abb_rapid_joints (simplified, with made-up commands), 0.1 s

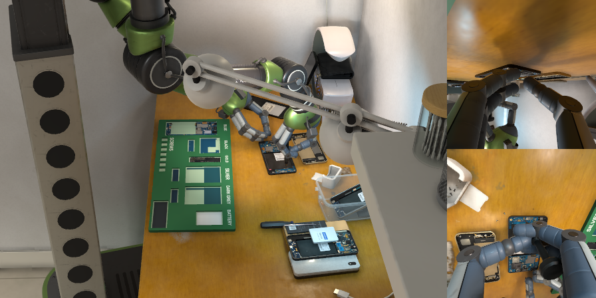R joints -15 -5 80 -9 -46 -162, 430 -134 52, -17 1 -98, -98 -2 17, 0, tips 0 4 125, 12 -1 128, -12 4 128. L joints -32 -12 59 -131 -27 26, 406 12 27, 48 -67 -57, 84 54 7, 4, tips 0 11 146, 12 -10 147, -12 -10 147. Torso joints 792. Base. Camera -116 -1398 1054, 23 78 -58, 96 -28 0
T_ROB_R: MoveAbsJ [-14.7,-4.6,79.9,-8.5,-46.2,-161.9], v10, fine, tool0;
T_ROB_R: g_MoveTo 0.0;
T_ROB_R: Set_thumb [0.0,3.7,124.9];
T_ROB_R: Set_index [11.5,-0.9,128.4];
T_ROB_R: Set_middle [-11.5,3.8,127.7];
T_ROB_L: MoveAbsJ [-31.7,-11.7,59.1,-131.1,-26.6,25.8], v10, fine, tool0;
T_ROB_L: g_MoveTo 4.0;
T_ROB_L: Set_thumb [0.0,10.9,145.7];
T_ROB_L: Set_index [11.5,-10.0,146.7];
T_ROB_L: Set_middle [-11.5,-10.3,146.5];
Set_torso [791.7];
Set_base [0.0,0.0,0.0];

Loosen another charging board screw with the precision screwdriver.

T_ROB_R: Set_thumb [0.0,18.2,111.9];
T_ROB_R: Set_index [11.5,-15.3,118.6];
T_ROB_R: Set_middle [-11.5,-7.1,120.6];
T_ROB_L: MoveAbsJ [-31.8,-11.6,58.6,-131.2,-26.8,25.9], v20, fine, tool0;
T_ROB_L: g_MoveTo 5.2;
T_ROB_L: Set_thumb [0.0,11.7,146.2];
T_ROB_L: Set_index [11.5,-12.1,147.7];
T_ROB_L: Set_middle [-11.5,-10.4,146.5];
Set_base [-0.1,0.0,0.0];
